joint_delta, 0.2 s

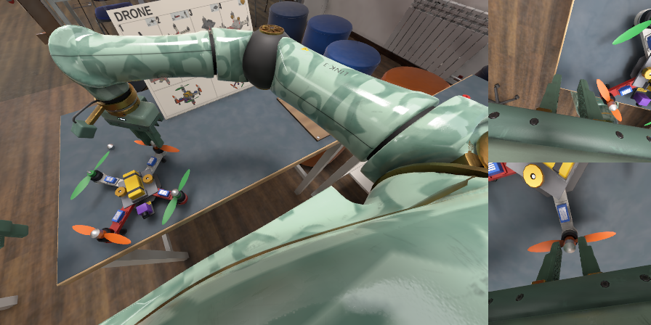R joints 96 0 -85 74 123 -115 -26, 502 57 84, 0 0 -100, 67 74 0, 26. L joints 99 77 -81 130 134 -117 -84, 376 325 121, 1 0 -100, 6 -100 0, 26. Torso joints 278. Base. Head -29 60. Camera 149 -31 436, 44 -24 -87, -48 -88 0

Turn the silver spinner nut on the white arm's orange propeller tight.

R464496552499481444220500 E501500
